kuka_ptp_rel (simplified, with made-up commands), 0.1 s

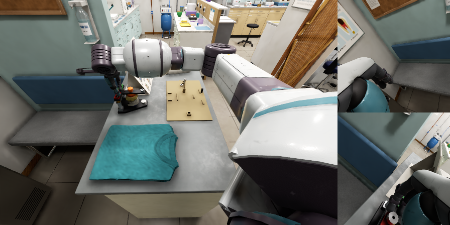R joints 100 52 -80 104 46 -91 86, 783 -291 142, 0 0 -100, 81 -58 0, 26, tips 13 35 152, 35 78 154, 8 85 154. L joints 106 39 -45 106 61 -111 49, 722 176 466, 0 0 -100, -100 0 0, 119, tips 22 14 152, 30 -130 154, 6 -130 154. Torso joints 485. Base. Head -47 45. Camera 169 -58 571, 48 -51 -71, -73 -68 0

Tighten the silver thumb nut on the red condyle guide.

R: PTP_REL {A1 0.05, A2 1.59, A3 -0.41, A4 0.32, A5 1.52, A6 5.54, A7 -7.15}
R: GRIP(38.2)
R: SET_thumb({thumb_x 1.3, thumb_y 0.2, thumb_z 0.0})
R: SET_index({index_x -0.7, index_y 1.8, index_z 0.5})
R: SET_middle({middle_x -0.1, middle_y -1.6, middle_z 0.7})
L: PTP_REL {A1 -0.22, A2 0.12, A3 0.00, A4 0.01, A5 -0.01, A6 0.15, A7 -0.05}
SET_torso({t1 0.8})
